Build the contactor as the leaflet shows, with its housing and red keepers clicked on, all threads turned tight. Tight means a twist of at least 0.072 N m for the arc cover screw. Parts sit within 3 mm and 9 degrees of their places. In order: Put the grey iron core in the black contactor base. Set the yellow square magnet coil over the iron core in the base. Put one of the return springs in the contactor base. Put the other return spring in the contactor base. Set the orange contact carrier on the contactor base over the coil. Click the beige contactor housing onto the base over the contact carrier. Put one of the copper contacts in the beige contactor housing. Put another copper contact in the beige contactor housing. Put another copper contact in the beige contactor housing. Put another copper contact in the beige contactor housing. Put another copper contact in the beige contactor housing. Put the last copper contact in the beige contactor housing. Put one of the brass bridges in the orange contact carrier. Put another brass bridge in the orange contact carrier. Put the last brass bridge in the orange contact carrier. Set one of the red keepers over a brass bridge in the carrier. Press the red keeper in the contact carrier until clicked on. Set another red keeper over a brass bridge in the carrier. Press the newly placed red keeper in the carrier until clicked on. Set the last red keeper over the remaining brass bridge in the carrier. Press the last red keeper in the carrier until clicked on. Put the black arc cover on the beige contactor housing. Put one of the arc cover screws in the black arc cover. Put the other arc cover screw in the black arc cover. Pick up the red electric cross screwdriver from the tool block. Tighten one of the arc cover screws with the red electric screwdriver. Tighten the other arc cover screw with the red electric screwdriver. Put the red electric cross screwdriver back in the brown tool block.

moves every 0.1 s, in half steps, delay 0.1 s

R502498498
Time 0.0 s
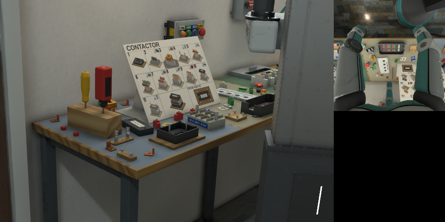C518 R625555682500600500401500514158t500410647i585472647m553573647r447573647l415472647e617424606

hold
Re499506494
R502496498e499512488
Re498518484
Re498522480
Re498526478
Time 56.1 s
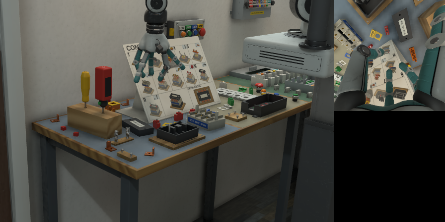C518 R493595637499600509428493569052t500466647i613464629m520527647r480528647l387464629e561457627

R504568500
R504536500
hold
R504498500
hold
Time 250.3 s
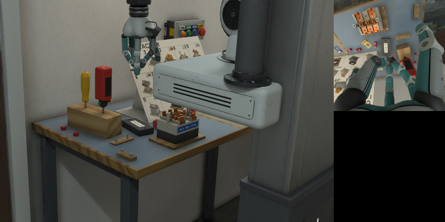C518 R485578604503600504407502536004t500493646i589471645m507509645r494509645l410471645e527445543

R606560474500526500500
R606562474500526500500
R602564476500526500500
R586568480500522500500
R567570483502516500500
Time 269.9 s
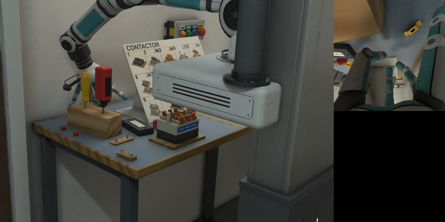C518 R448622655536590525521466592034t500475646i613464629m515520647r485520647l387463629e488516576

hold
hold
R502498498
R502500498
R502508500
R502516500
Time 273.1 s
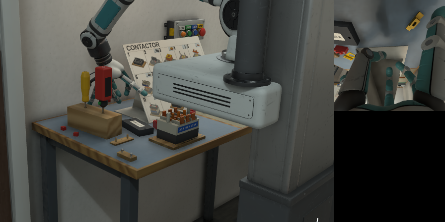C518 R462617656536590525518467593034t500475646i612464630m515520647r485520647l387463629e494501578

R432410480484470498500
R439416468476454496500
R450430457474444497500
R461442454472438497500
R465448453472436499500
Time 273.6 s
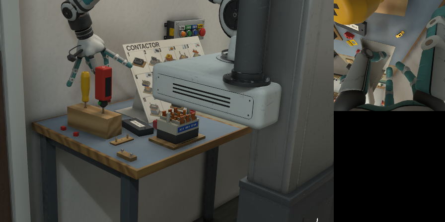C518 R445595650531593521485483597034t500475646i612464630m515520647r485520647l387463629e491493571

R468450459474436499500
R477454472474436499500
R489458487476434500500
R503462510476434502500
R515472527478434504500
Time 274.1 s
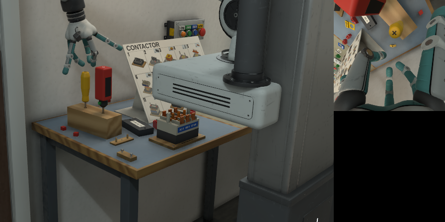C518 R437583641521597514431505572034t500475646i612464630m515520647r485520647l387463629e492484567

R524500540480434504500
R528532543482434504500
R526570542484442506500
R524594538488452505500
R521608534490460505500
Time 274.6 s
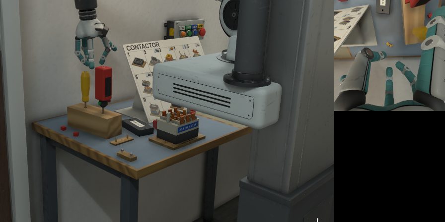C518 R441587650512599506403510520034t500475646i612464630m515520647r485520647l387463629e496489574

R517610531492466505500
R510612525496470504500
R506606522496474504500
R504588516496480504500
R503564510498486502500
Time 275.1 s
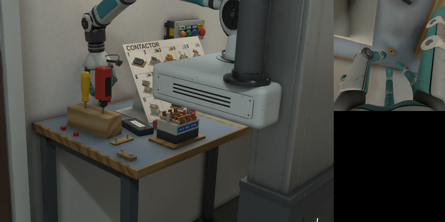C518 R444617658507600501401507488034t500475646i612464630m515520647r485520647l387463629e496513583

R502532504500492502500
R502510500
hold
hold
Rt500505500
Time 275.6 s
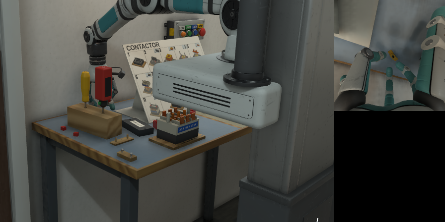C518 R444626660506600501402506481034t500475646i612464630m515520647r485520647l387463629e497522584

hold
hold
hold
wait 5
R497520490
R494542482
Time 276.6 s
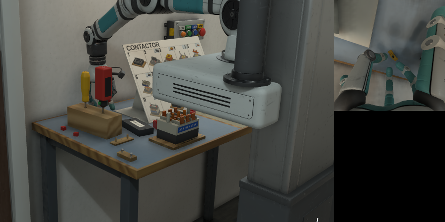C518 R444626660506600501402506481031t500480646i612464630m515520647r485520647l387463629e497522584

R494542484
R497522494
R502508498
hold
hold
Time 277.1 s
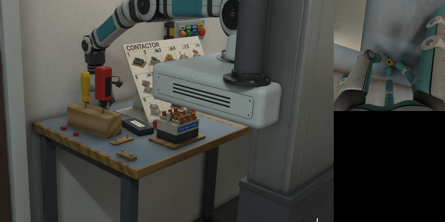C518 R443634657506600501402506481031t500480646i612464630m515520647r485520647l387463629e496528583

Rt500503500i501500499m498497500r502497500
Rt500504500m497496500r503496500
Rt500504500r503496500
Rt500499500i502499498m496496500r503496500
Rm497496500r503496500
Rm496495500r503495500
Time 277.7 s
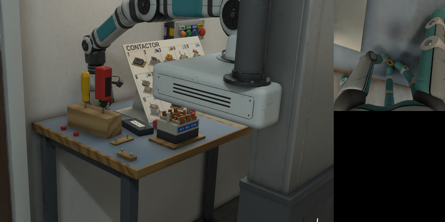C518 R443634657506600501402506481023t500483646i610464631m512517647r488516647l387463629e496528583

Rm496495499r501499499
Rt500501500m498498499r502499499
Rt500505498m497497497r504497497l501501501
Rt500508496i498501502m495495496r506494497l504502503
Rt500509495i494502505m494494496r506493496l506502505
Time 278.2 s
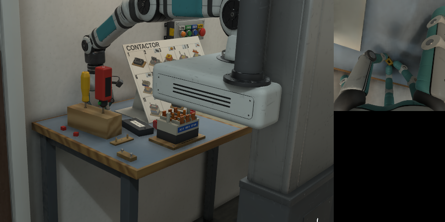C518 R443634657506600501402506481021t500481647i612464630m511514647r489514647l388463629e496528583

Ri492503507m494493496l506502505
Rl506502505
Ri494502505l506502505
Rl506502504
Rl506502504
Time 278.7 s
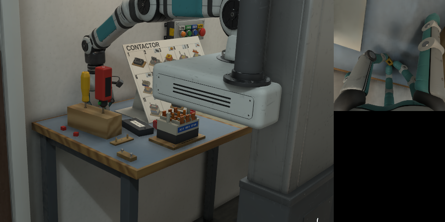C518 R443634657506600501402506481020t500481646i603467638m511513647r489513647l396466637e496528583

Ri498500501l507502504
R504498498l507502504
R504494498i499500501l507502504
R504488500i497501502l506502503
R502484500
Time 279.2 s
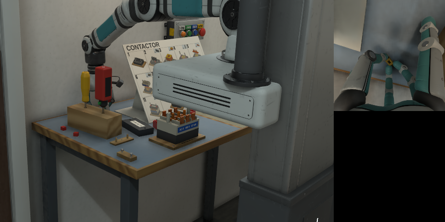C518 R443634657506600501402506481020t500481646i600467640m511513647r489513647l406470643e496527583

R502486498i499501501l503501501
R502492498i499500500
hold
hold
R502464498i497501501
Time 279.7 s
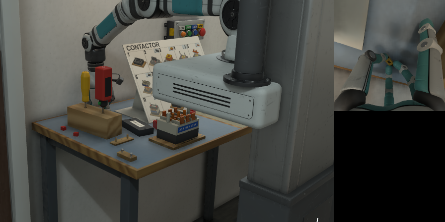C518 R443632657506600501402506481020t500481646i596468642m511513647r489513647l411471645e496525583

R502428498i496502502
R502394500i495502502
R504384496i495502502
R505376491
R508378483500504500500
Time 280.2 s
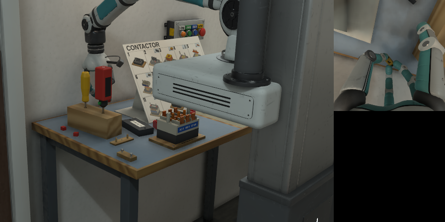C518 R443612657506600501402506481020t500481646i591471644m511513647r489513647l411471645e497508582

R517384468500508500500
R523392450500512500500
R530400435498514498500
R533404428498516498500
R537408426498518500500
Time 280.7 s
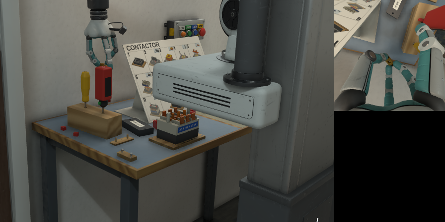C518 R448582647506600501401506489020t500481646i589471645m511513647r489513647l411471645e502479572

R541414424498520500500
R557442422498526500500
R573480423498532500500
R586522431498534498500
R589552443498534498500
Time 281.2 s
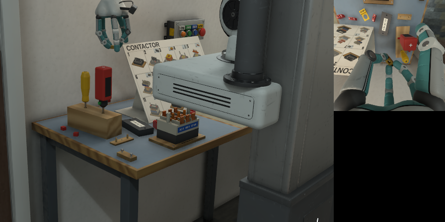C518 R463566624505600500401505514020t500481646i589471645m511513647r489513647l411471645e517454554

R590566449498534500500
R588568451498532500500
R590568449498532498500
R590568449500534498500
R588568449500534500500
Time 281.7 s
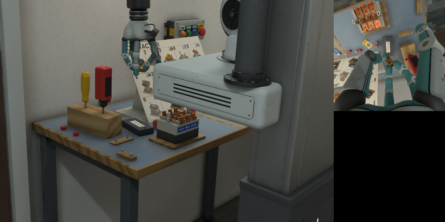C518 R484582612505600497409506541020t500481646i589471645m511513647r489513647l411471645e523450552

R588566449500532500500
R586566450498532498500
R578564454498530498500
R551560469500520498500
R525550486
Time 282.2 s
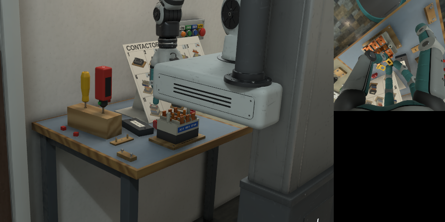C518 R507601599504600495426507566020t500481646i589471645m511513647r489513647l411471645e528451556

R508528495
R502508500500500500500
hold
R502498498
hold
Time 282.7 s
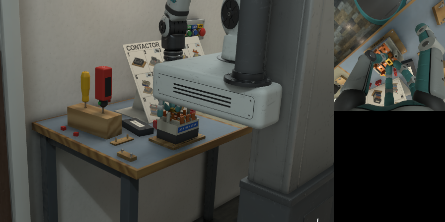C518 R510608597504600495428507569020t500481646i589471645m511513647r489513647l411471645e527454560

hold
hold
R502498500
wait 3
R502500500
R502504500500500498500
R502506500
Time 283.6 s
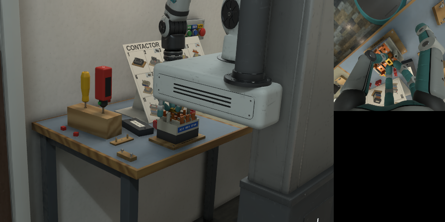C518 R510608597505600495428507569020t500481646i589471645m511513647r489513647l411471645e527454560

R500510500
R502514498
R502518498
R502520498
R502512500
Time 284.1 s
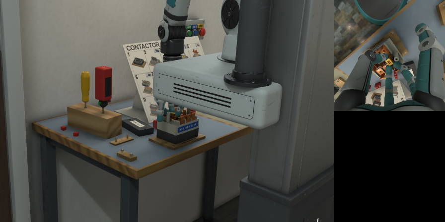C518 R510612597506600494428508569020t500481646i589471645m511513647r489513647l411471645e525456563

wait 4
R502500500
hold
hold
Rt500508496i502499499m494496496r505495496l497499499
Rt500504498i509497495m497499498r502499498l490497495
Rt500499500i517494490m500504500r499504500l481494488
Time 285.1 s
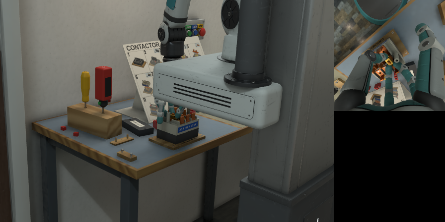C518 R510614597505600494428508569019t500480647i589471645m511512647r489513646l410471645e524458564

R502500500t500498500i516495490m501505500r498505500l483495489
Rt500497500i512496492m502506501r498506501l488496491
Rt500498500i509497493l493497494
R500492500m502505501r498505502
R500478500l497499497
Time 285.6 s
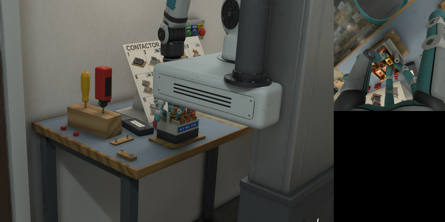C518 R510614597505600494428508569026t500478647i610464632m512516646r488516646l390464632e524458564

R502468498m501501501r499501501
R504468498m500499500r500499500
R502478498l498499498
R502490500
hold
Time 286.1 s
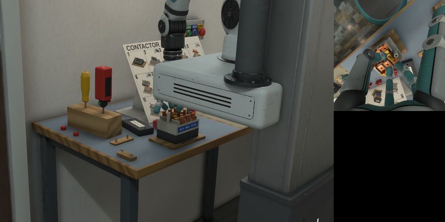C518 R510607597505600495428508569030t500478647i612463630m514519647r486519647l389464631e527454560

R502498500l499500499
hold
R504496504502510500500t500501500r501499499
R510494515502528500500t500507497i499500500m496495497r504494497l500501500
R515490527504546500500t500501500i500500499m499499500r501498500l499500499
